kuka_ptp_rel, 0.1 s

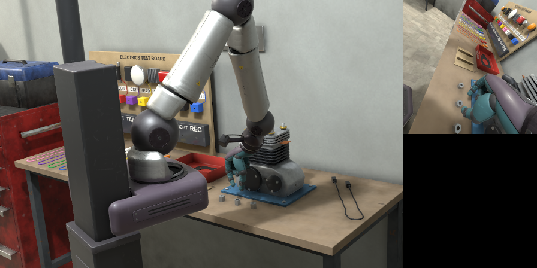R joints 17 37 22 125 55 30 -137, 375 126 864, -1 0 -100, 6 100 0, 17, tips 15 25 124, 15 69 126, 6 43 74, -10 40 66, -21 39 60. Torso joints 696. Base. Camera -523 -1169 1451, 50 82 -26, 84 -54 -7

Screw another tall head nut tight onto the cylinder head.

PTP_REL {A1 0.07, A2 0.18, A3 0.02, A4 -0.02, A5 0.04, A6 -0.10, A7 -0.17}
GRIP(16.1)
